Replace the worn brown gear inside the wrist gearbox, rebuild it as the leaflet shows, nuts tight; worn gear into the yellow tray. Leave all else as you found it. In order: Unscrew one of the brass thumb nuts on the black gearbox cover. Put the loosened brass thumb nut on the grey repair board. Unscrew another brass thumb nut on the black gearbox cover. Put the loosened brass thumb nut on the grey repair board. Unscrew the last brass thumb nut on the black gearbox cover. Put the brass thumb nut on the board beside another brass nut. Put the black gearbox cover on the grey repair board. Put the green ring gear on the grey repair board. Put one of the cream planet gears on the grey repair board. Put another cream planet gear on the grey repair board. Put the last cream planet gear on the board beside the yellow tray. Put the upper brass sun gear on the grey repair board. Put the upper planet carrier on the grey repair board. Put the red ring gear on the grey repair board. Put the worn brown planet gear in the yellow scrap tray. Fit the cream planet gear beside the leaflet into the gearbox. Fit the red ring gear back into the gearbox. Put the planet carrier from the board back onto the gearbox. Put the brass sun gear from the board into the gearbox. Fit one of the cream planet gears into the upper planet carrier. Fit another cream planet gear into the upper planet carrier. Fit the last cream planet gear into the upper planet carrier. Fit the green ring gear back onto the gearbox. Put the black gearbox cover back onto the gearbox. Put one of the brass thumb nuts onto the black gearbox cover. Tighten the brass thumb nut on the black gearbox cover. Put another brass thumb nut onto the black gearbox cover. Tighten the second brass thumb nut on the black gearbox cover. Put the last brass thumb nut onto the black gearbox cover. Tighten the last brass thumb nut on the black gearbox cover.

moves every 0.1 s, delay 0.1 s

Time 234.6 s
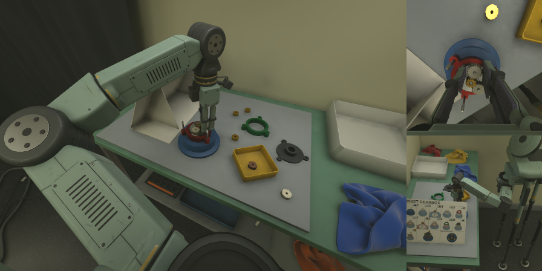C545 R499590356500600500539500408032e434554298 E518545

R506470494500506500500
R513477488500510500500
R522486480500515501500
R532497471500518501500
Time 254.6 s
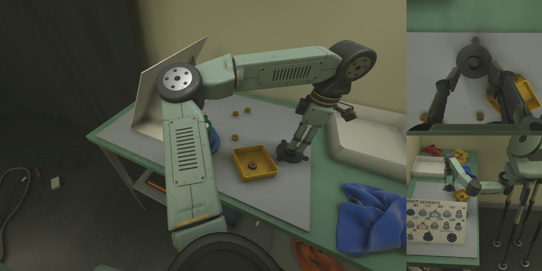C545 R574599341499600500456500410053e486551331 E518545

hold
R500508501
R500517501
R500521501
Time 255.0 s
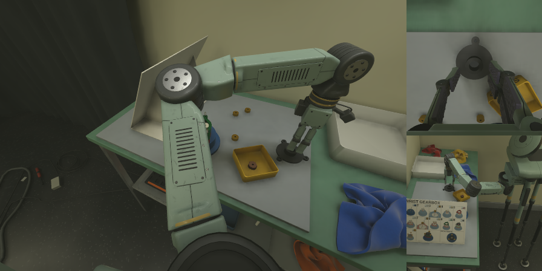C545 R574603342500600500456500410053e485552331 E518545

R499519500
R499516500
R500512500500500499500
R500506500
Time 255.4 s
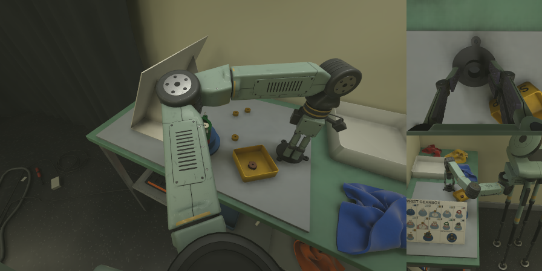C545 R574610342500600500456500410053e484556332 E518545

hold
hold
R500500500500500500477
hold
hold
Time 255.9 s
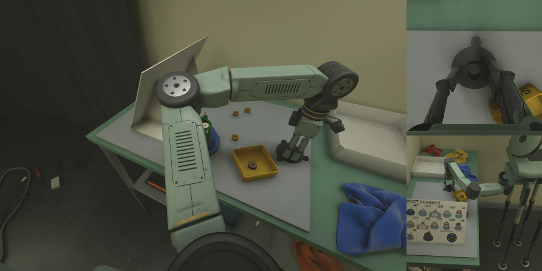C545 R574610342500600500456500410049e484556332 E518545

hold
hold
hold
hold
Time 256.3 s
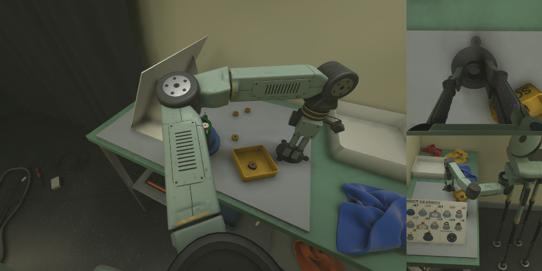C545 R574610342500600500456500410038e484556332 E518545

hold
hold
hold
R500491500
R500481500500501500500
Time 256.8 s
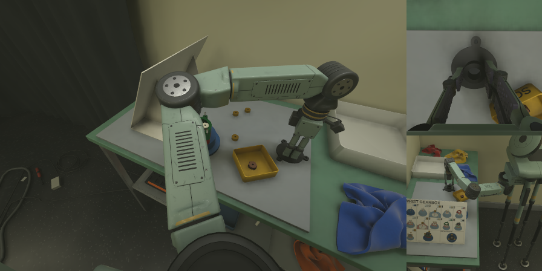C545 R574609342500600500456500410037e484555332 E518545

R495473501500502500500
R487470502500504500500
R474468504500506500500
R463469507500508500500
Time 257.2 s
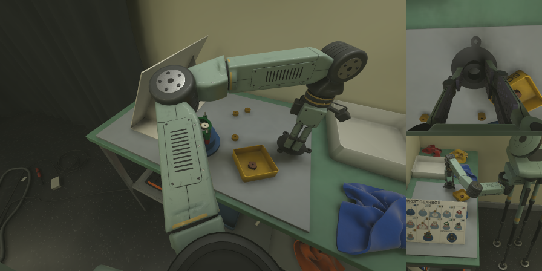C545 R570598342501600500452501412037e482552330 E518545

R451473508499509501500
R440477510499509501500
R435483511500509501500
R432489512500509501500e451502472
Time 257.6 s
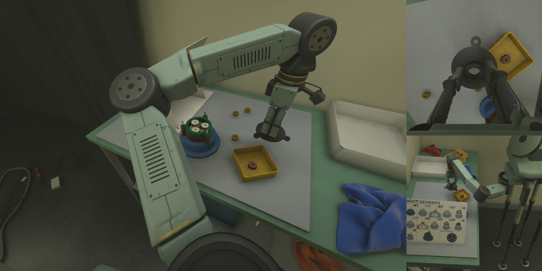C545 R544586347501600500440501420037e461551322 E518545

R430492512500509501500e453497466
R432492512500509501500e458500466
R433493512500509501500e463497464
R436495511499509501500e468499466
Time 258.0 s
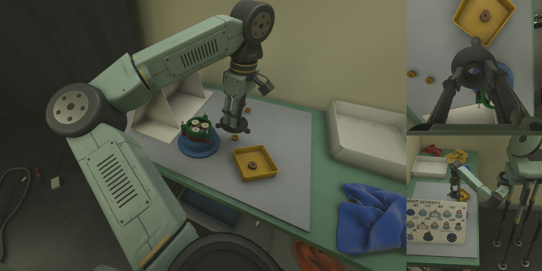C545 R518583351501600501430501428037e446551311 E518545

R446497509499509501500e476495469
R455500508500509501500e482496474
R470502506500507501500e489500485
R482503503500504500500
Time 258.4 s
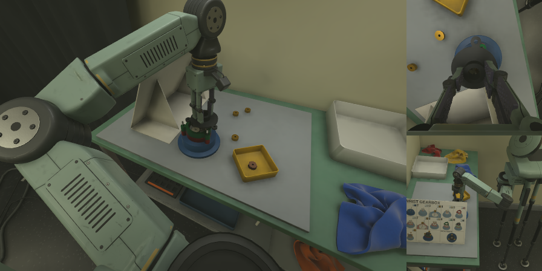C545 R496582355500600500422500438037e435550297 E518545

R492502502500502500500
hold
hold
hold
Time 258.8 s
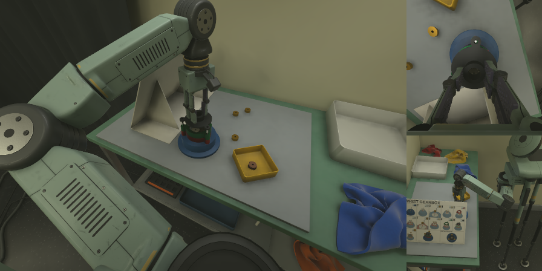C545 R493583355500600500420500440037e433552295 E518545

hold
R500501500
R500502500
R500503500
R500503500
R500503500
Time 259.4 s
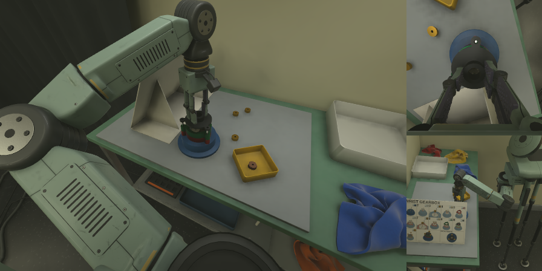C545 R493584355500600500420500440037e432552295 E518545

R500503500
R500503500
R500503500
R500504500
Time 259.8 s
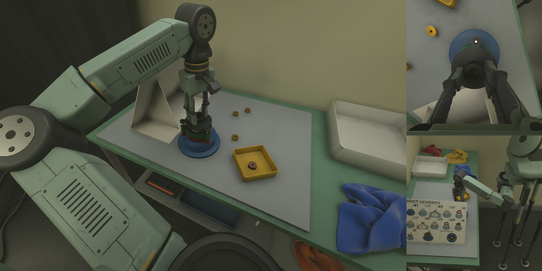C545 R493585355500600500420500440037e432553295 E518545

R500505500
R500505500
R500504500
R500503500
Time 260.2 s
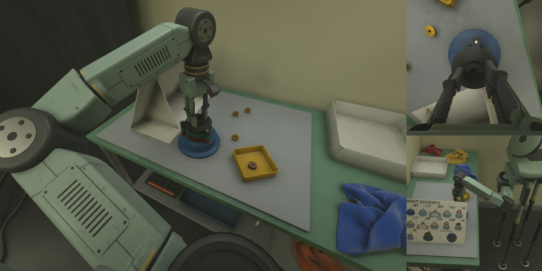C545 R493587355500600500420500440037e432554295 E518545

R500502500
R500503500
R500504500
R500503500
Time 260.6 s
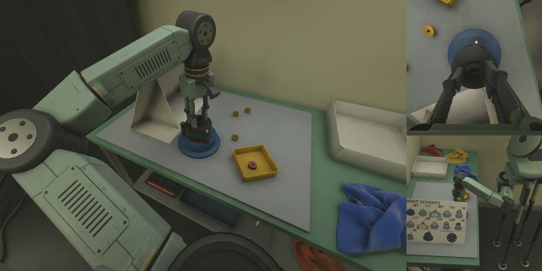C545 R493589355500600500420500440037e431555295 E518545

hold
R500501500
hold
hold
R500501500500500500513
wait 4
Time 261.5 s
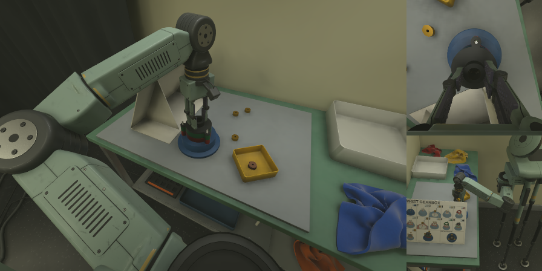C545 R493589355500600500420500440040e431555295 E518545

hold
hold
hold
R500493500
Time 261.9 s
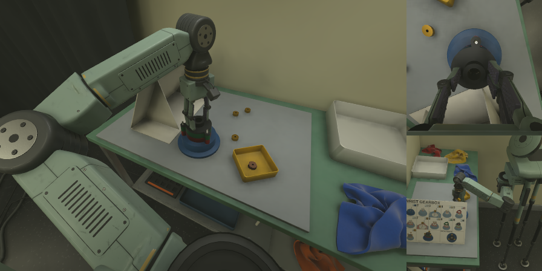C545 R493589355500600500420500440050e431555295 E518545

R500482500
R505477505500498500500
R515481513500495500500
R528491523500490500488
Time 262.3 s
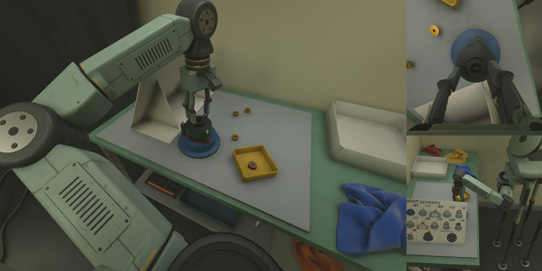C545 R495582357501600500421500438050e433552296 E518545

R540500533500486501500
R547507539501483501500
R550512542501482500500
R550516542501482500500
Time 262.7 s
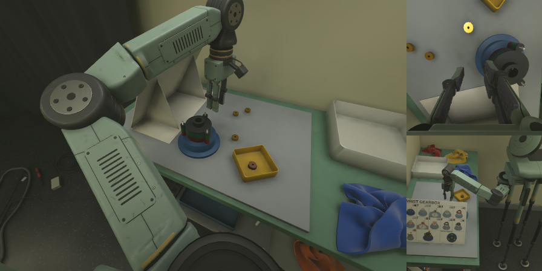C545 R515583374500600499439499421038e453547314 E518545

R548519541501482500500
R548520540501482500500
R548522541501482500500
R543521537502482500500
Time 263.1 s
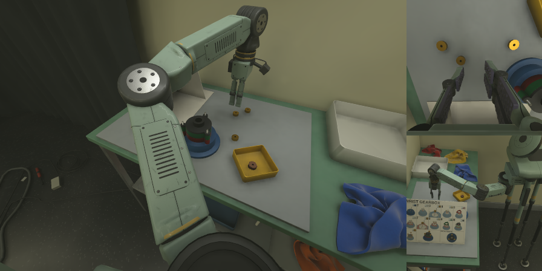C545 R536591391499600498462498407038e476550328 E518545

R535520530502482500500
R526518522502484499500
R517516515501488499500
R509511508501492500500
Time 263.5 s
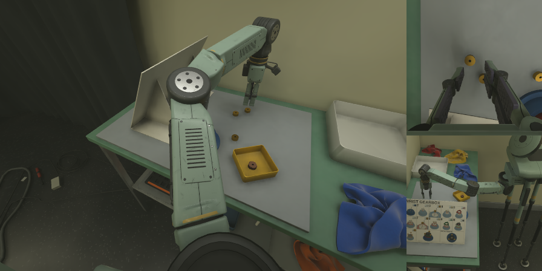C545 R548599401500600499484499401038e491555333 E518545

R503505503
hold
hold
hold
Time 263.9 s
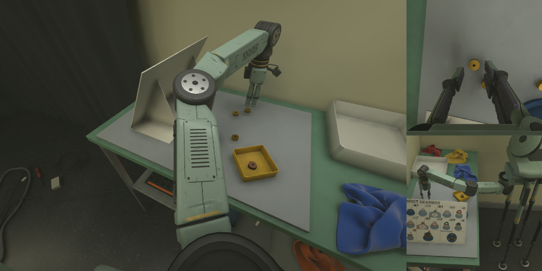C545 R549600402500600500487500401038e492555333 E518545

R500508501
R500517501
R500521500
R500520500
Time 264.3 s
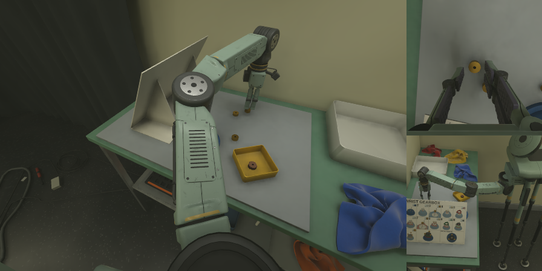C545 R549606402500600500487500401038e491558334 E518545

R499516500
R499512500
R500506500
hold
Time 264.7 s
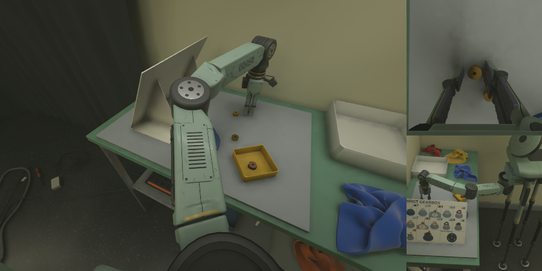C545 R548611402500600500487500401038e489560334 E518545

hold
R500500500500500500479
hold
hold
hold
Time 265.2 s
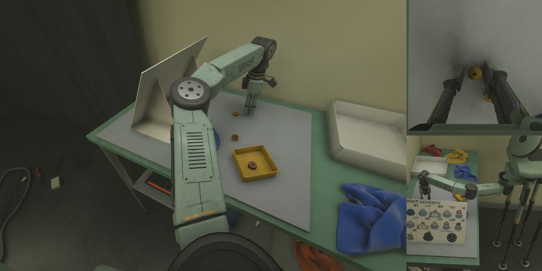C545 R548611402500600500487500401033e489560335 E518545

hold
hold
hold
R500500500500500500490
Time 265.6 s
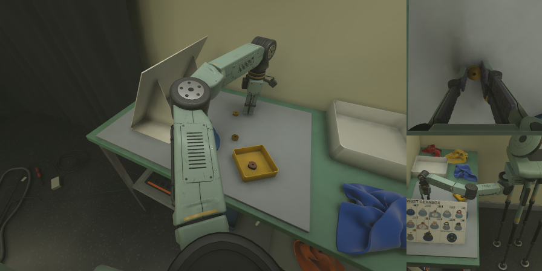C545 R548611402500600500487500401024e489560335 E518545

hold
hold
hold
hold
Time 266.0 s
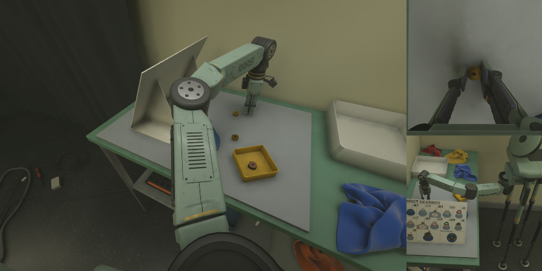C545 R548611402500600500487500401024e489560335 E518545

R496492497500497500500
R490484493500494500500
R482478487500491500500
R473476482500488500500
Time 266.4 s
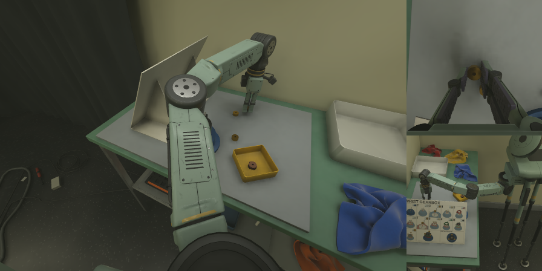C545 R544606399500600500495500400024e484556332 E518545

R464473476500487499500
R457472470499486499500
R453473467499486500500
R451473466499486500500
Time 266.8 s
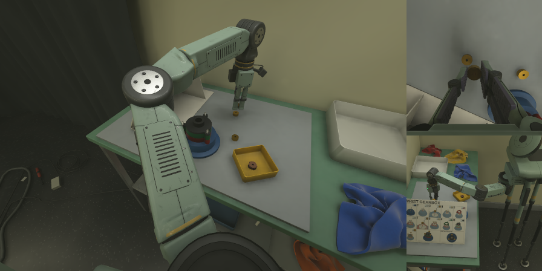C545 R530596389501600501513501401024e470550326 E518545

R451475465498487500500e457490468
R451478465498487500500e459496468
R451482466499486500500e461495464
R451485466499486500500
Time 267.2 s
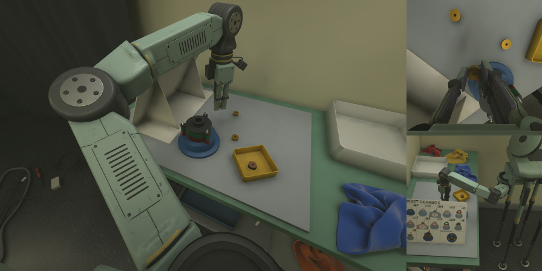C545 R509586374501600501532501405024e450545311 E518545

R451490466499486501500
R454496468498487500500e469506464
R461500473498487500500e472516472
R467503479499486500500e478513475
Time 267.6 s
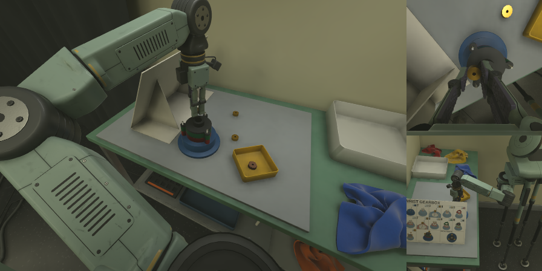C545 R489582360500600501551500414024e435544294 E518545

R478504486499489500500e487505481
R488504491499493500500e493502488
R494503496500496501500e497501495
hold
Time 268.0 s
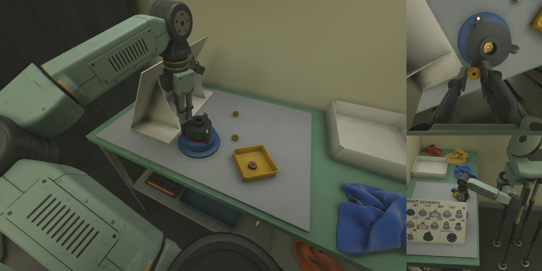C545 R480584354500600500563500422024e428548285 E518545

hold
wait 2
R501501500
R501503500
R500504500
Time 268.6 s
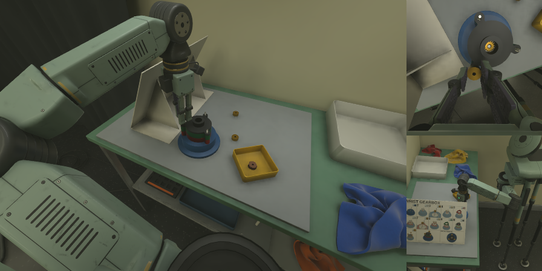C545 R480584355500600500563501422024e428548285 E518545

R500503500
R500503499
R500503500
R500504500
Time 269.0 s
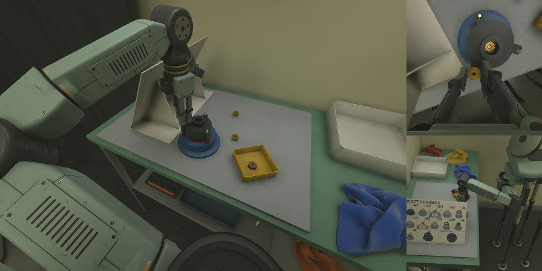C545 R480586354500600500563501422024e428549285 E518545

R500504500
R500504500
R500503500
hold
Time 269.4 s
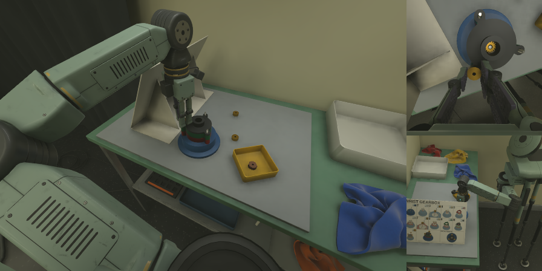C545 R480588354500600500563500422024e428549285 E518545

R500500500
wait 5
R500500500500525500506
R500500500500550500500e498510505
R500500500499558500500e499507504
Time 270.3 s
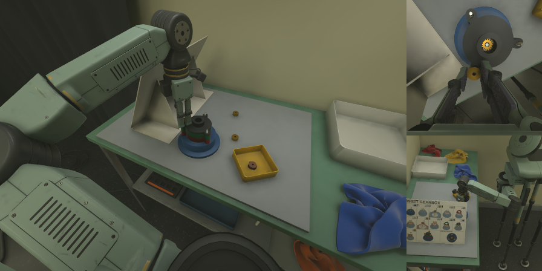C545 R480588354500600500532500405024e427552286 E518545

R501500500500559500500e500502502
R501500500500560500500e500502502
R500500500500558500500e501497499
R500500500500560500500e500500500
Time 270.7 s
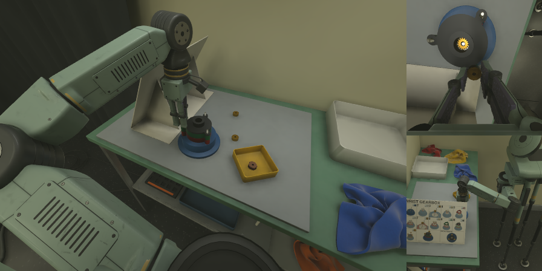C545 R480588354500600500448500415025e427553286 E518545

R500500500500560500500e501498500
R501500500500560500500e501498500
R501500500500560500500e501500501
R501500500500559500500
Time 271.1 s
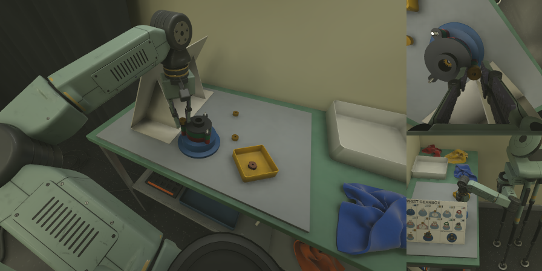C545 R480588354500600500401500487025e427553286 E518545

R500500500500557500510e498515508
R500500500500538500506e499506503
R501500500500514500500e501493497
R500500500500482500500e503480490
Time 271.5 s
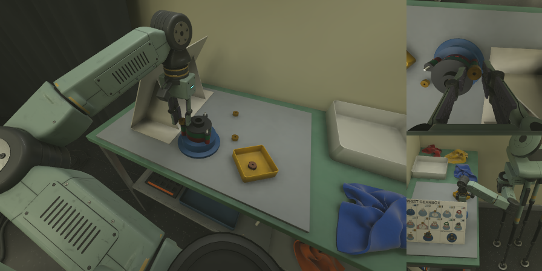C545 R480588354500600500409500542031e426556288 E518545

R500500500500455500500
R500500500500442500500e503483491
R500500500500440500500e502489494
R499500500500441500500e500499499
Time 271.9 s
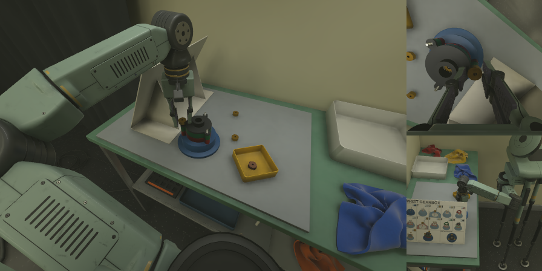C545 R480588354500600500405500468031e428547284 E518545

R500500500500440500500e500499499
R500500500500440500500e499502500
R500500500500441500500e499502500
R500500500500441500500e500501500
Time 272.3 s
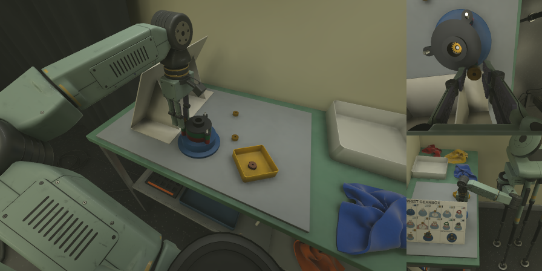C545 R480588354500600500466500406031e428548284 E518545

R500500500500442500500e499502500
R500500500500441500500e500500500
R500500500500445500490e499502501
R500500500500462500500
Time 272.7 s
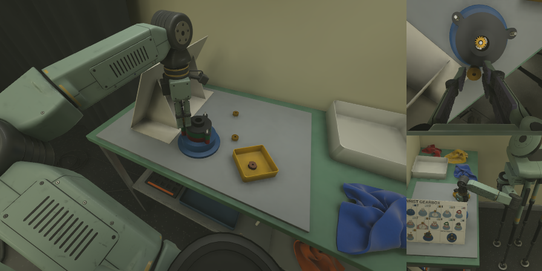C545 R480588354500600500548500413031e428548284 E518545

Re499503501
R500500500500519500500
R500500499500546500500
R500500500500557500500e498508503
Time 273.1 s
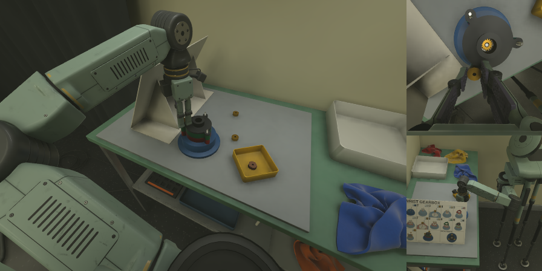C545 R480588354500600500531500405025e427552286 E518545

R500500500500559500500e499505502
R500500500500560500500e500500500
R500500500500559500500e500500500
R500500500500560500500e500499499
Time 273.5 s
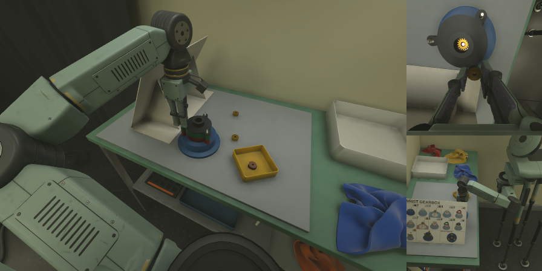C545 R480588354500600500447500415024e427553286 E518545

R500500500500560500500e501497499
R500500500500560500500e500500500
R500500500500559500500e500501501
R500500501500559500500e499503501
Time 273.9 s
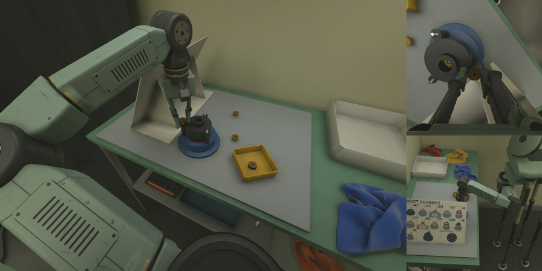C545 R480588354500600500403500477024e427553286 E518545

R500500501500555500510
R500500501500537500506
R500500501501518500500
hold
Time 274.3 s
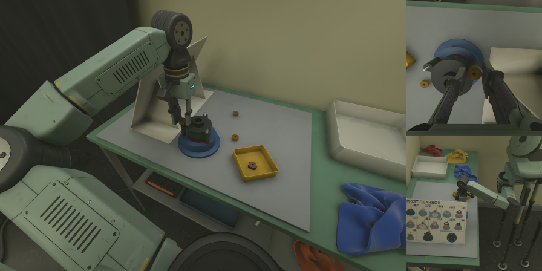C545 R480588354500600500410500544031e426557288 E518545

R500500499500501500500
hold
R500500500
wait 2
R500500500500475500500e501489494
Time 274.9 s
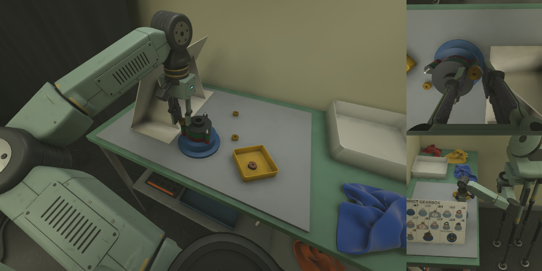C545 R480588354500600500411500545031e426557288 E518545

R500500500500451500500
R500499500500442500500
R500500500500442500500
R500500500500441500500e502490494
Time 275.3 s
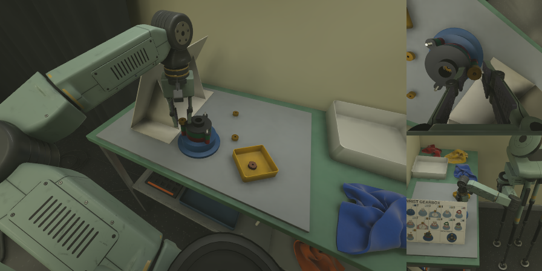C545 R480588354500600500405500468031e428548284 E518545

R500500500500440500500e500500500
R500500500500441499500e500500500
R500500500500442499500e499501500
R500500500500441500500e500499499
